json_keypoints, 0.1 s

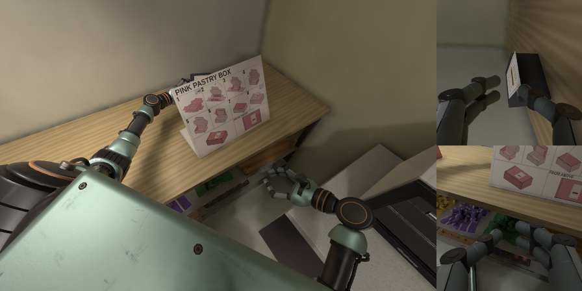R 399 -38 97, 30 81 -51, 95 -26 14, 17, tips 0 -18 146, 12 16 146, -12 16 146. L 712 448 101, 95 -24 -19, -19 5 -98, 23, tips 0 21 145, 12 -20 146, -12 -20 146. Base. Camera 118 31 626, 52 23 -83, 41 -91 0
{"right": {"points": [362.8, -135.5, 157.2, 381.0, -33.5, 93.9, 416.4, -43.2, 99.2], "thumb": [0.0, -17.8, 145.7], "index": [11.5, 16.4, 146.5], "middle": [-11.5, 16.5, 146.4]}, "left": {"points": [597.7, 476.7, 124.6, 707.8, 448.7, 80.2, 715.8, 446.6, 122.7], "thumb": [0.0, 20.8, 144.8], "index": [11.5, -19.7, 146.2], "middle": [-11.5, -19.7, 146.2]}, "base": [0.0, 0.0, 0.000]}

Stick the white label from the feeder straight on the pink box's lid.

{"right": {"points": [362.7, -135.6, 157.1, 380.9, -33.5, 93.8, 416.4, -43.3, 99.2], "thumb": [0.0, -17.6, 145.9], "index": [11.5, 16.7, 146.6], "middle": [-11.5, 16.8, 146.5]}, "left": {"points": [617.5, 472.6, 101.0, 727.8, 444.8, 57.8, 735.4, 442.7, 97.5], "thumb": [0.0, 19.2, 145.0], "index": [11.5, -18.7, 146.2], "middle": [-11.5, -18.7, 146.2]}, "base": [0.1, 0.0, 0.000]}
